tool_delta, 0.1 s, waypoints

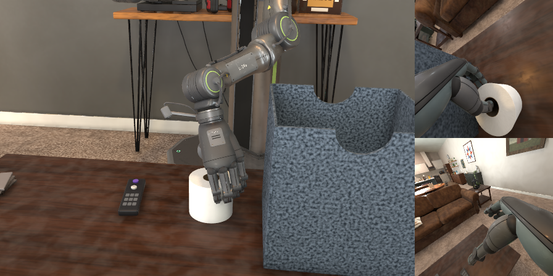R -382 -123 1181, 27 68 -68, -90 -8 -43, 114, tips 18 -13 147, 25 124 148, 5 125 149, -15 125 145, -33 123 122. L 27 476 853, 11 95 29, -24 -26 93, 49, tips 18 -23 148, 25 -89 149, 5 -89 149, -15 -89 145, -33 -92 130. Camera 567, 0 38 93, 100 -1 0

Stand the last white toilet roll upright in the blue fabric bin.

R500500501500500500500t500500500m500500500r500500500 L502496513501501500488t500493500i500507500m500507500r500507500l500507500
